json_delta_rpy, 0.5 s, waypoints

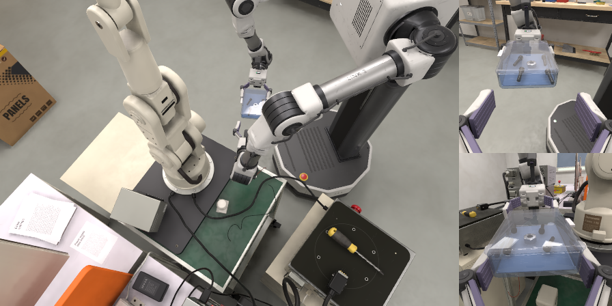R 433 -4 162, 38 92 0, 92 -38 0, 87. L 471 116 172, -42 -89 -20, -90 43 -2, 96. Camera 645 680 1174, -5 -43 -90, -97 23 -5

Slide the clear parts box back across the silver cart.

{"right": {"position": {"x": -0.1, "y": 0.1, "z": 0.2}, "rotation": {"roll": 0.1, "pitch": 0.0, "yaw": 0.0}, "grip": 0.73}, "left": {"position": {"x": 1.6, "y": -17.0, "z": -0.5}, "rotation": {"roll": -0.4, "pitch": 1.3, "yaw": 3.3}, "grip": 1.00}}
